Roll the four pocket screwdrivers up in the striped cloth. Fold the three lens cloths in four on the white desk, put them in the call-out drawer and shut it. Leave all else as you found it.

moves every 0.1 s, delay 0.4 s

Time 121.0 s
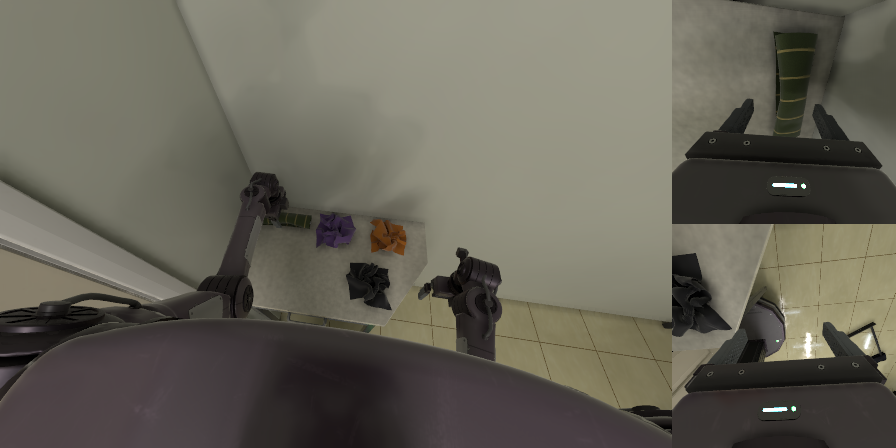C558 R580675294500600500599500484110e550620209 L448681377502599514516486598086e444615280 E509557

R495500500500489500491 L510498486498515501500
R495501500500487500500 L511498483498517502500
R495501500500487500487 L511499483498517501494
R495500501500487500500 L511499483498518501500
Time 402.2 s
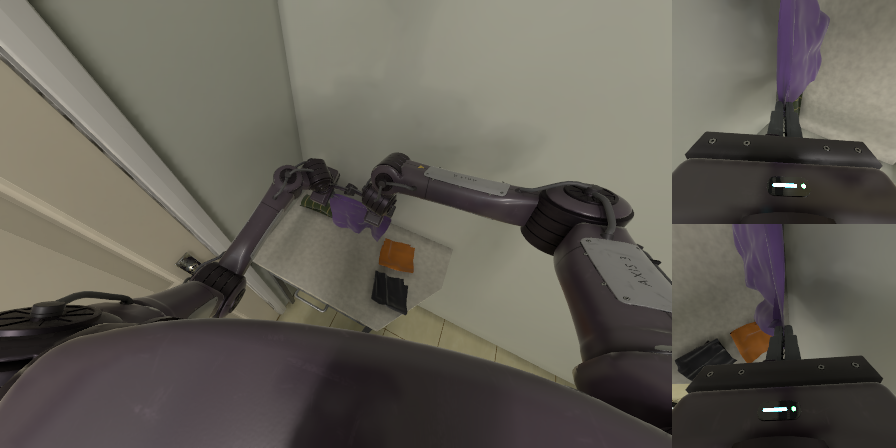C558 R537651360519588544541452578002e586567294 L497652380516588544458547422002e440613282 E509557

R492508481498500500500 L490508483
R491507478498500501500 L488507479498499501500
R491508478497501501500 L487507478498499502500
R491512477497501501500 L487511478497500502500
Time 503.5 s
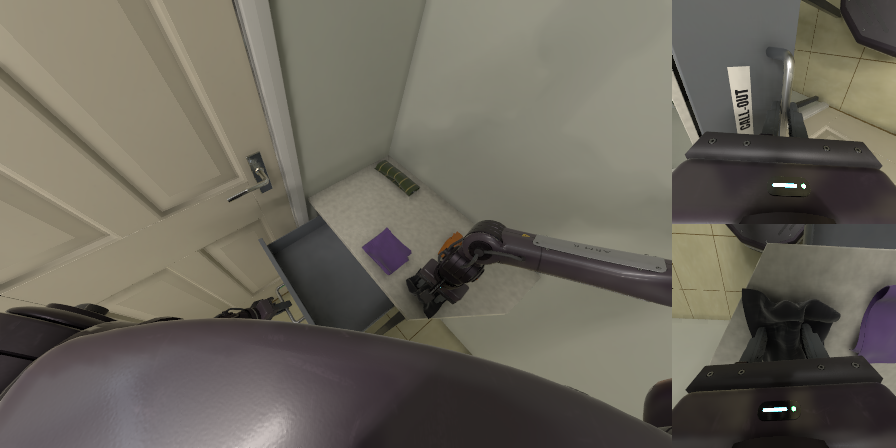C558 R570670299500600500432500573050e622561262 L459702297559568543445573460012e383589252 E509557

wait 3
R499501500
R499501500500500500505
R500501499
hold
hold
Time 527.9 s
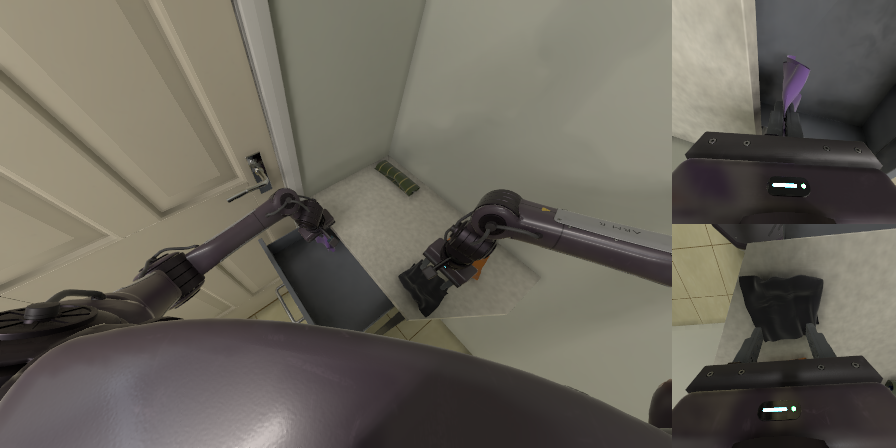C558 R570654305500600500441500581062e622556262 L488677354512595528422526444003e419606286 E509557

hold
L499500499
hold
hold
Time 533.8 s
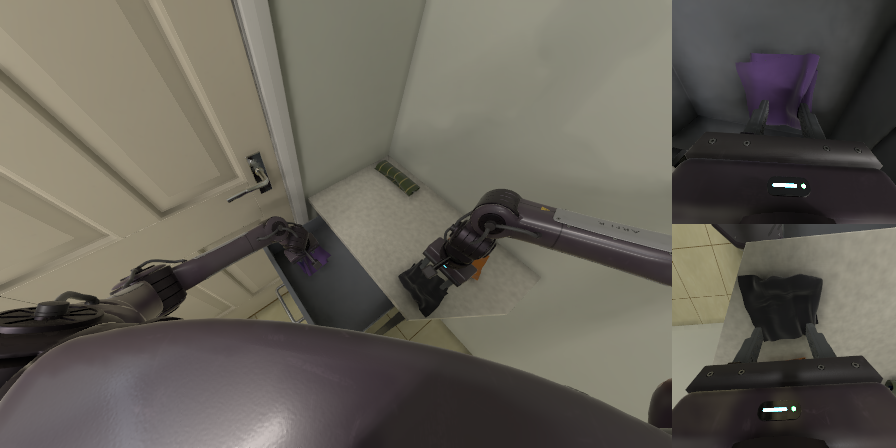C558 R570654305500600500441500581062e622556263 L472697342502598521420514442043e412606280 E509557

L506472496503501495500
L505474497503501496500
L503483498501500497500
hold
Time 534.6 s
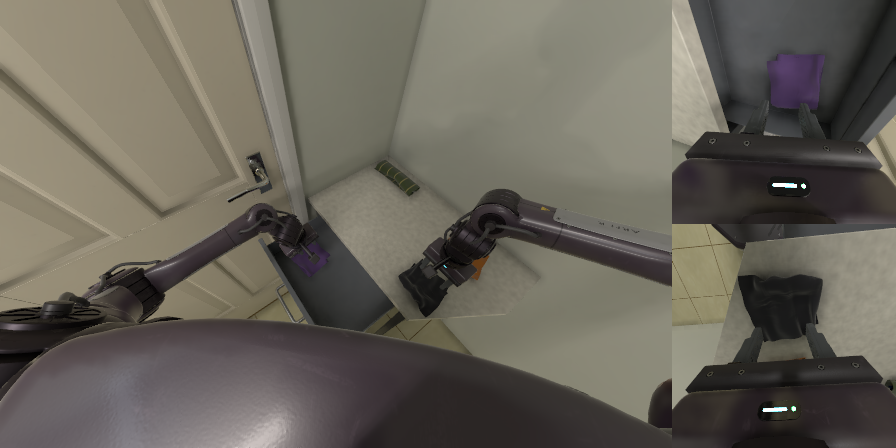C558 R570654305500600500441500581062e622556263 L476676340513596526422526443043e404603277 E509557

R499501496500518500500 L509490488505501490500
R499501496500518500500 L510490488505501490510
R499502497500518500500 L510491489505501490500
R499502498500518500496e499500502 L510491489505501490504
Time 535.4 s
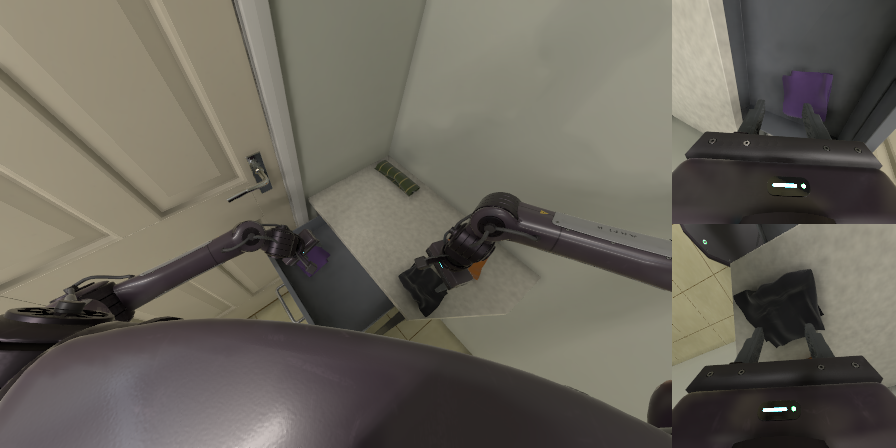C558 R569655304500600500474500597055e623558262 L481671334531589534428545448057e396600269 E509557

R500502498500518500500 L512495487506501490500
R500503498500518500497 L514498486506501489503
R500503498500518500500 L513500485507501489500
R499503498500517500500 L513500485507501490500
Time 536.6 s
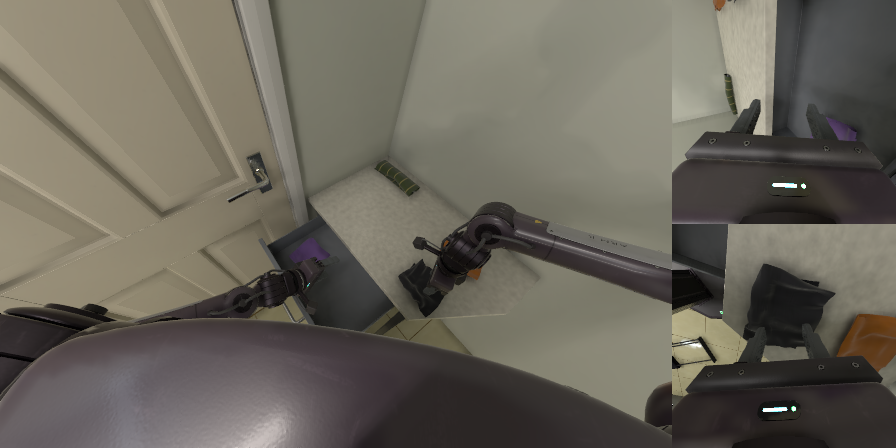C558 R569660302500600500554500584052e623562260 L498667317567554551456584469066e389598252 E509557

R500506498500510500500 L507499490504500494500
R500507499
R499508500 L500500500
R499508500
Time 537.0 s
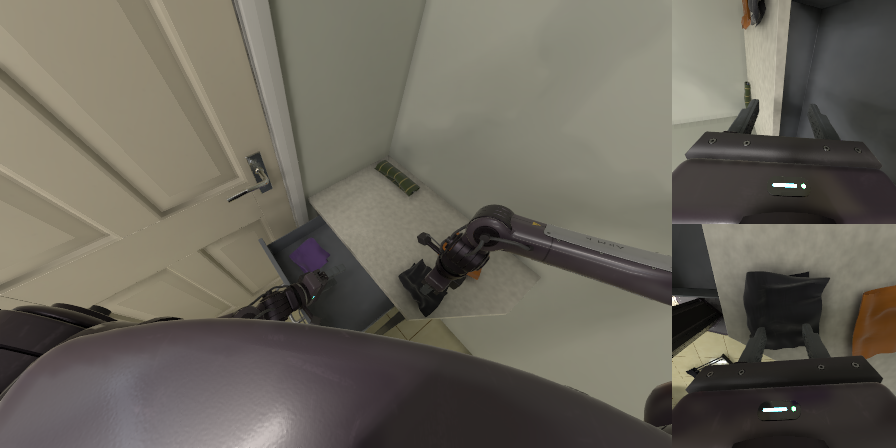C558 R569661302500600500575500566052e623562261 L504667311575538554469592478070e392601246 E509557

R500508499
R500507499
R500506499500500500497
R500505499500500500496
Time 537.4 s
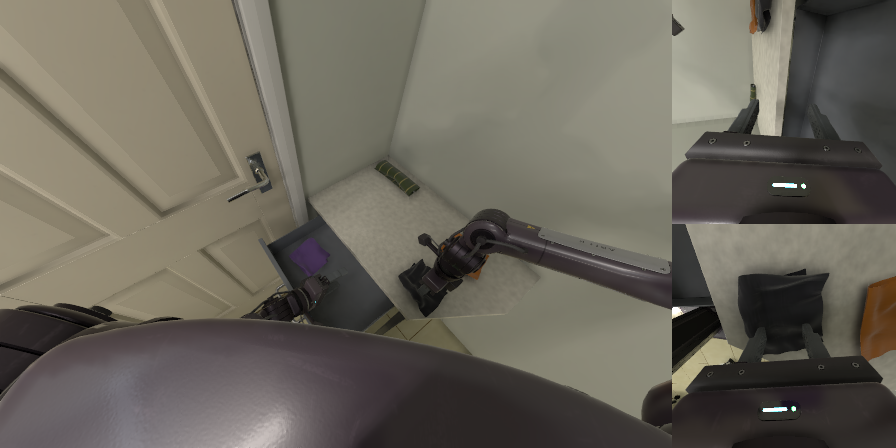C558 R569665302500600500579500561052e622564261 L505667310576534555472594480070e394603245 E509557

R499504499500500500508
R499503499
R499503499
R500503499
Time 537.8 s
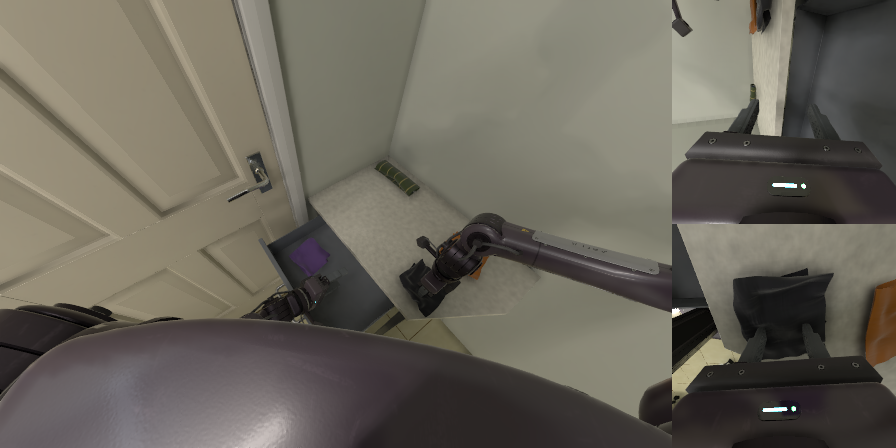C558 R569668302500600500579500561052e622566261 L505667310576534555472594480070e394603245 E509557

R500502499
hold
hold
hold
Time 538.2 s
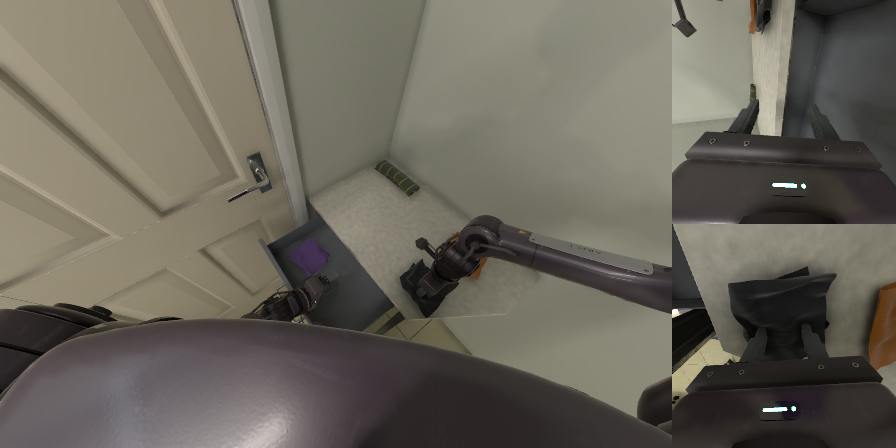C558 R569670302500600500579500561050e621566261 L505667310576534555472594480070e394603245 E509557

hold
R499501502
R497501504
R497502505
R496501505
R494501509500499500500
R492502513500497500500
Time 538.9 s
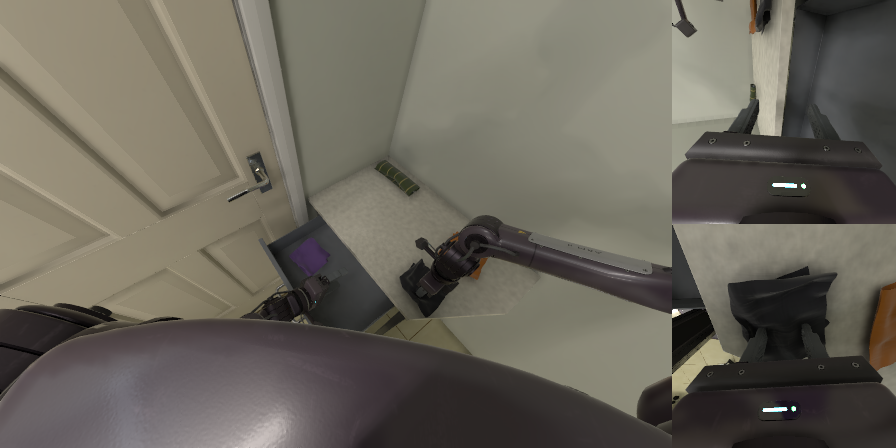C558 R569670302500600500579500561050e621567262 L505667310576534555472594480070e394603245 E509557

R490501515501496500500
R490501514501497500500
R490501514500497500500e489500516
R490501514500497500500
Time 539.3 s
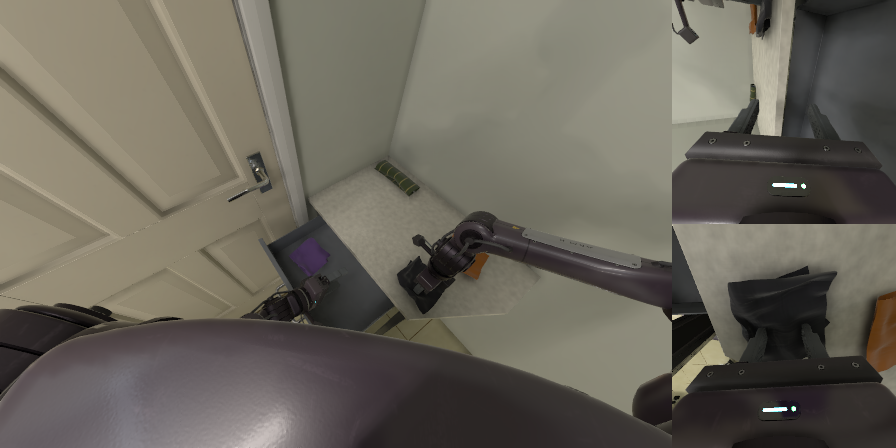C558 R567670305500600500578501562050e619567265 L505667310576534555472594480070e394603245 E509557

R490502515500496500500
R490501514501495500500
R491501513501492500500
R491501513500487500500
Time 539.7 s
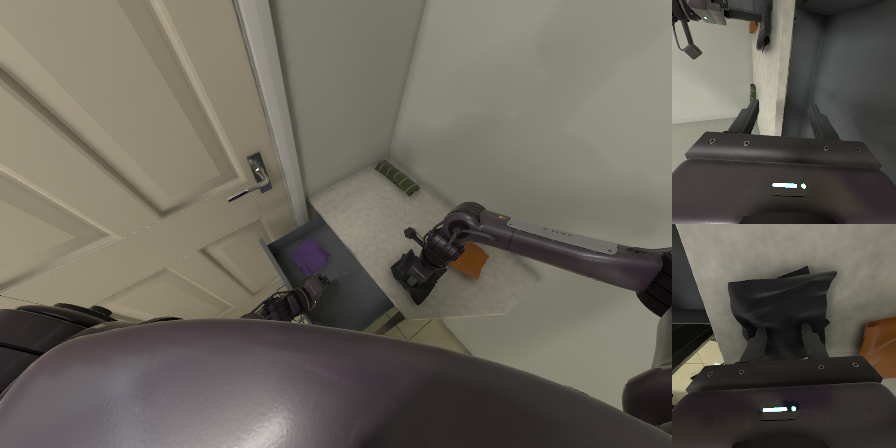C558 R563670311500600500575501566050e615568271 L505667310576534555472594480070e394603245 E509557

R490501513500485500500
R490501512501485500500
R491501512501484500500
R491501512500484500500
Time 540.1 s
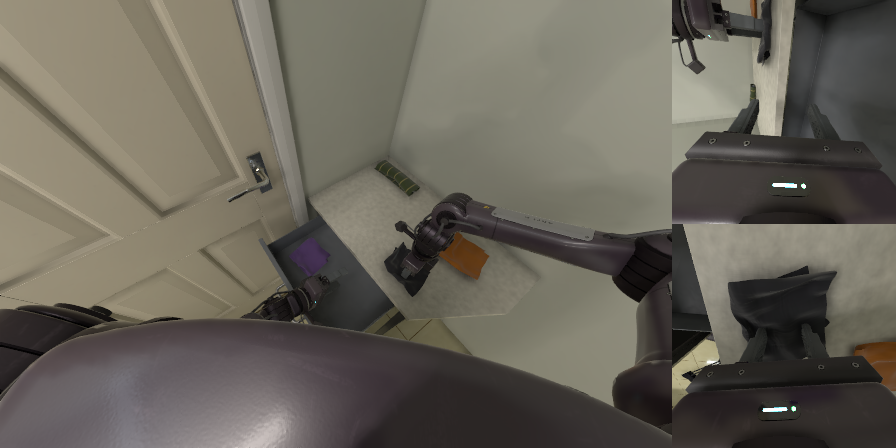C558 R559670318500600500569500572050e611568276 L505667310576534555472594480070e394603245 E509557

R490501512500485500500
R491501512501485500500
R492501509501484500500
R493501506500484500500
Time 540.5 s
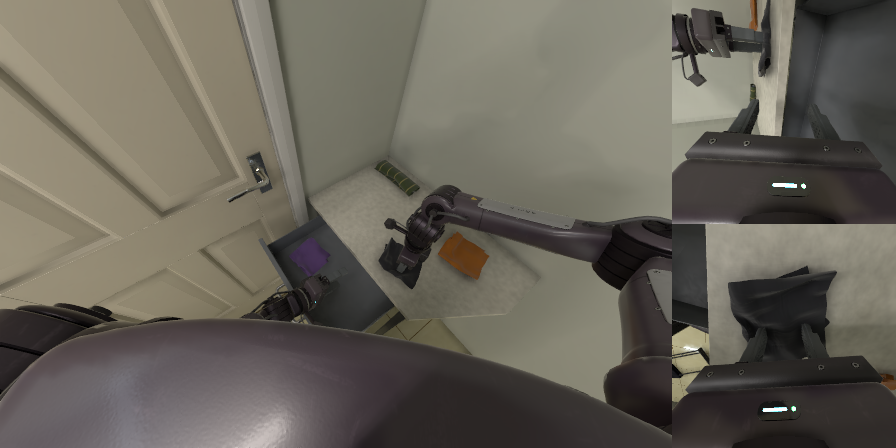C558 R555670323500600500551500586050e606568281 L505667310576534555472594480070e394603245 E509557

R493501505500485500500e490496509
R493501504501485500500e491496508
R493501504501485500500e492496507
R494501504500485500500e491498507
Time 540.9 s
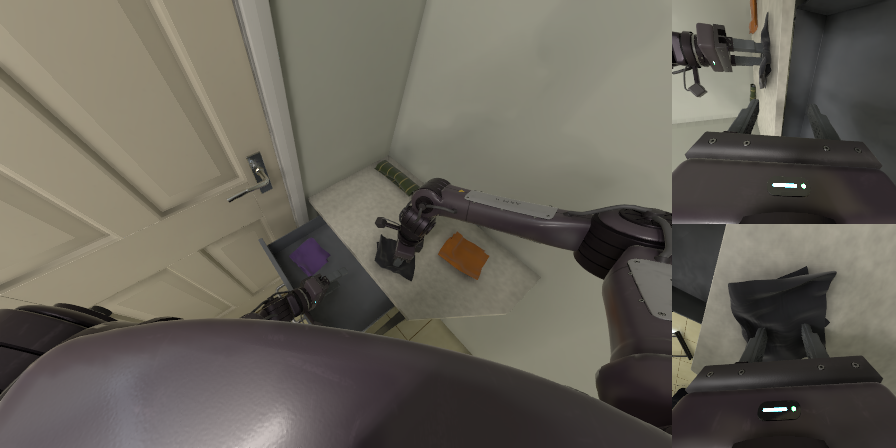C558 R551670328500600500529500596050e602568285 L505667310576534555472594480070e394603245 E509557

R493501505500485500500
R493501505500485500500
R493501504500485500500
R493501504500484500500
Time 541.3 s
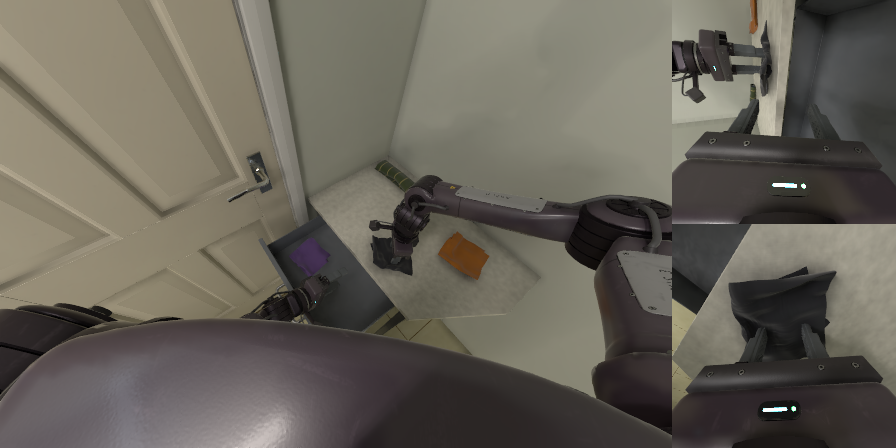C558 R548670330500600500507500600050e598565288 L505667310576534555472594480070e394603245 E509557

R493501502500483500500
R492501500500483500500
R491501499500483500500
R491501499500483500500
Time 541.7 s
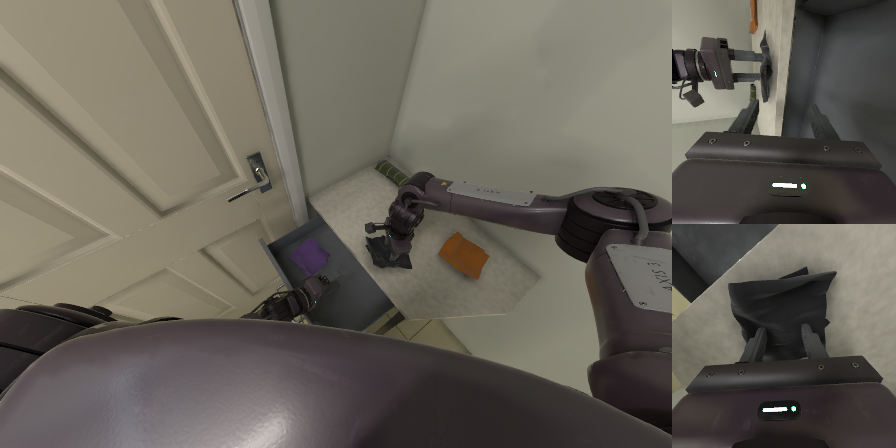C558 R545670333500600500484500599050e595565291 L505666310576534555472594480070e394603245 E509557

R491501499500483500500
R491501499500484500500
R490501496500490501500
R490501493
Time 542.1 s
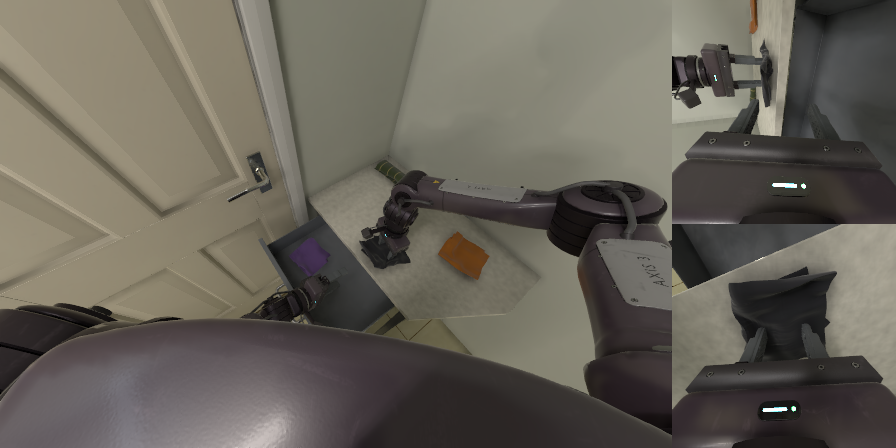C558 R542670334500600500460500592050e591563293 L505666310576534555472594480070e394603245 E509557

R489501491
R489501490500500500500
R490501490
R490501490e495500502
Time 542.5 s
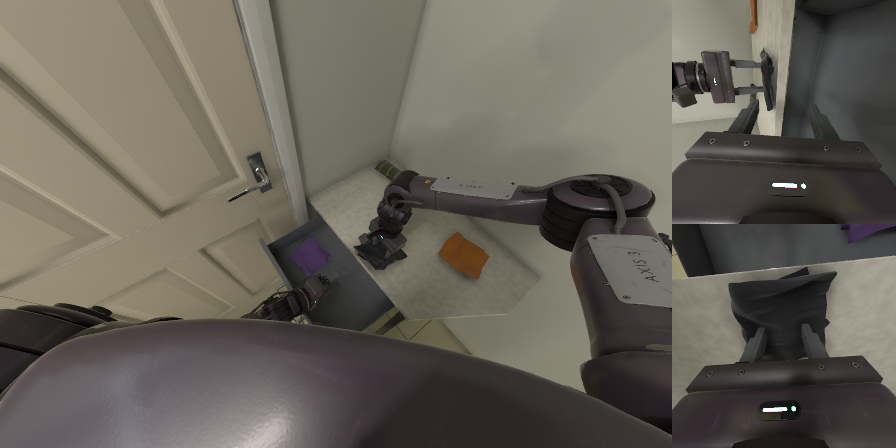C558 R538669334500600500442500581050e589563295 L505666310576534555472594480070e394602244 E509557

R490501490
R490501491
hold
R498501497
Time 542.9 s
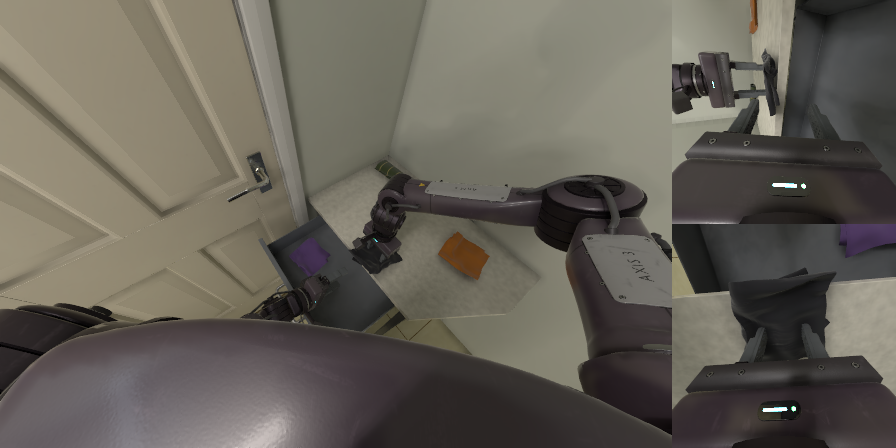C558 R534669330500600500441500581050e587563295 L505666310576534555472594480070e394602244 E509557

hold
hold
hold
hold
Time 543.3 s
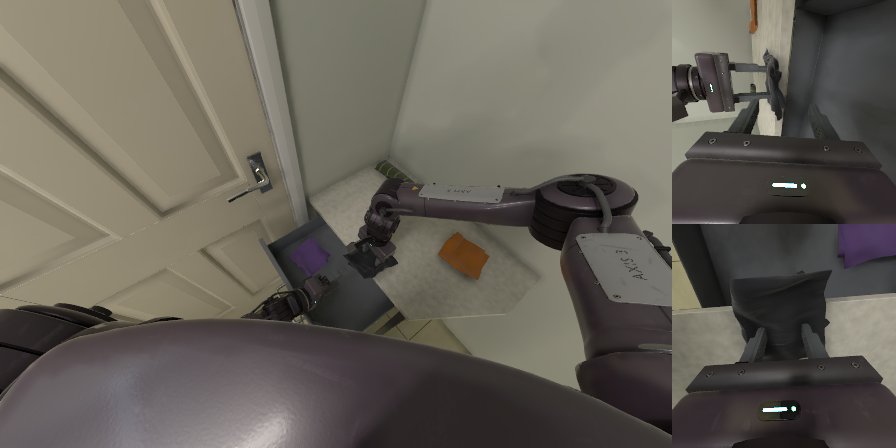C558 R530670328500600500441500581050e586563296 L505667310576534555472594480070e394603245 E509557

R500501498
R502501499
R506501502
R509501505500499500500
R509501505500496500500
R509501505500494500500
R509501505500494500500
R509501505500494500500
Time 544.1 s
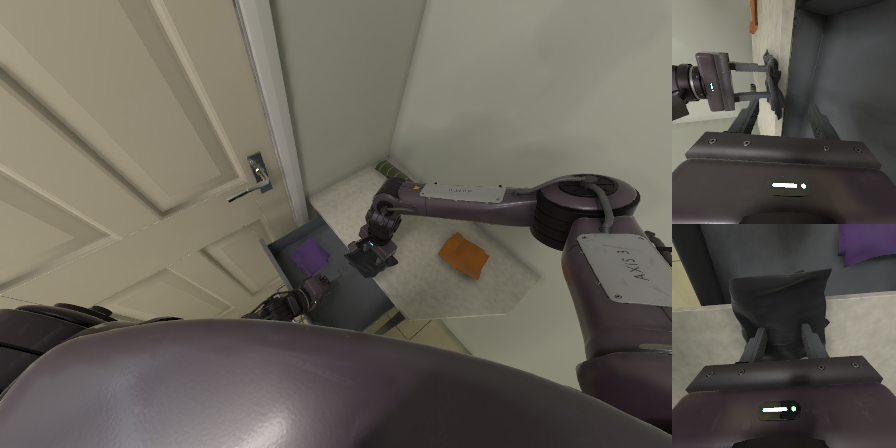C558 R531670329500600500441500581050e586563296 L505667310576534555472594480070e394603245 E509557

R509501505500494500500
R509501504501492499500
R507501503501488499500
R505501502500486500500
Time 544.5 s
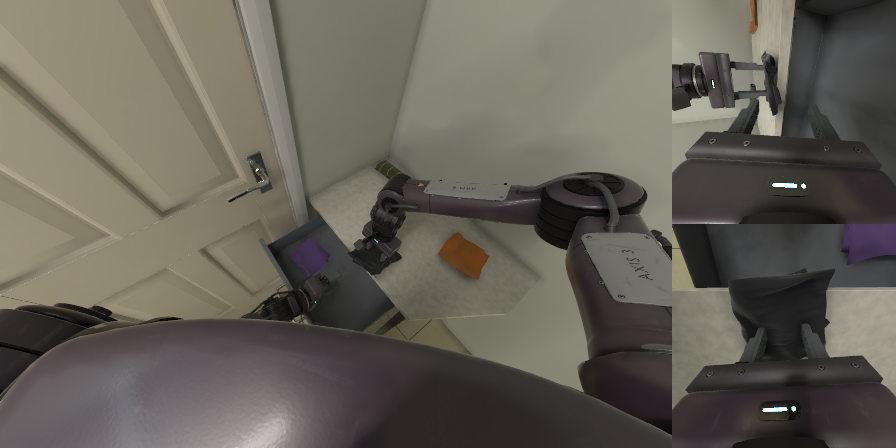C558 R534670331499600500435500576050e587562296 L505667310576534555472594480070e394603245 E509557

R505501502500485500500
R505501502500484500500
R504501502500484500500
R504501502500485500500
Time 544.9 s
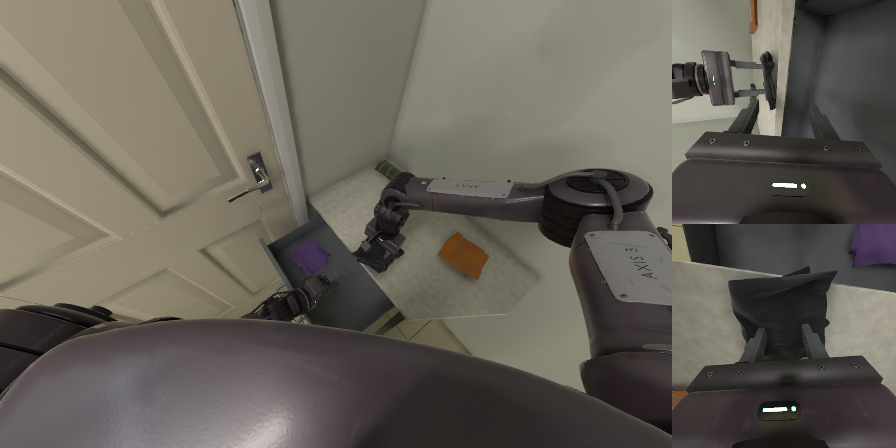C558 R537670333500600500424500565050e587561296 L505667310576534555472594480070e394603245 E509557

R504501502500485500500
R503501501500484500500e495492503
R502501500500482500500
R501501499500482500500
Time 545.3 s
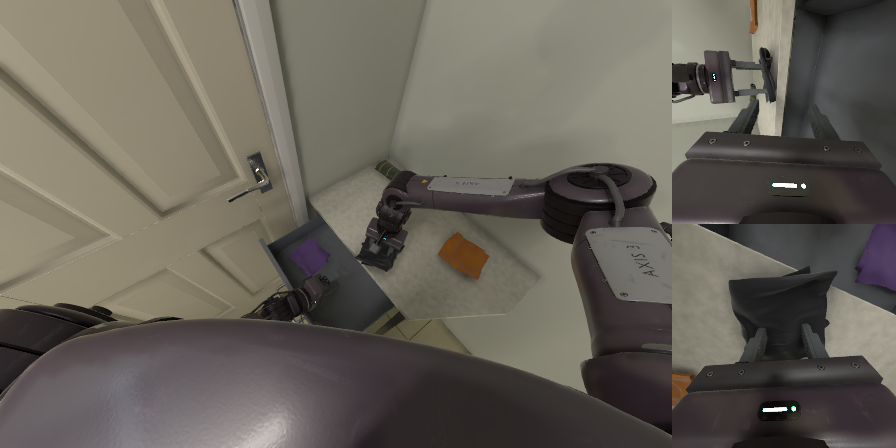C558 R538670334500600500411500546050e587559296 L505667310576534555472594480070e394603245 E509557

R501501498501482500500
R501501498501481500500
R501501498500481500500
R500501499500482500500
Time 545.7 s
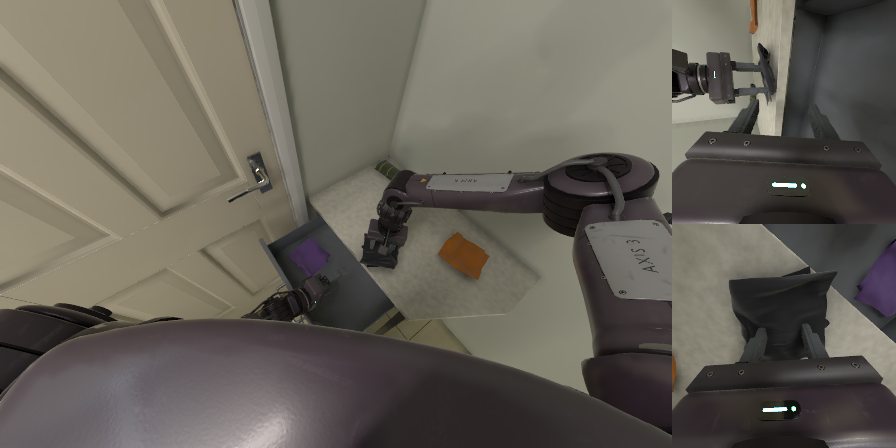C558 R539670335500600500402500522050e585556297 L505667310576534555472594480070e394603245 E509557

R500501499500482500500
R500501499500482500500
R501501498500482500500
R501501498500481500500
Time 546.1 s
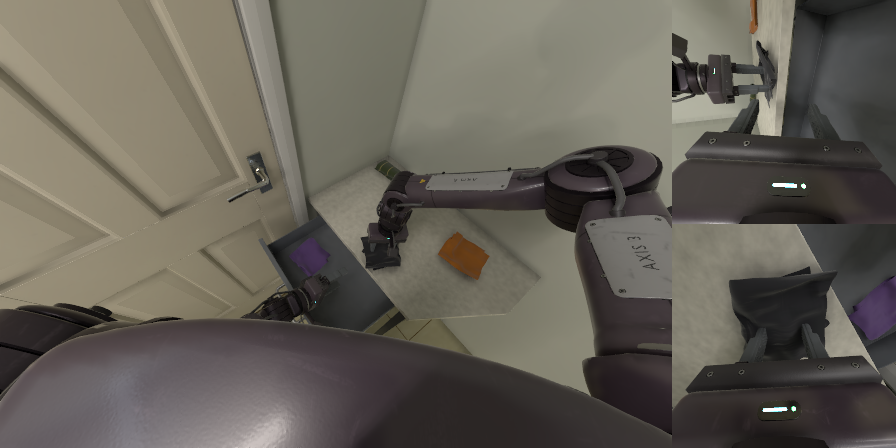C558 R539670335500600500400500495050e584554298 L505667310576534555472594480070e394603245 E509557

R501501499500481500500e498502501
R500501499500482500500
R500501498500482500500
R500498498500486500500
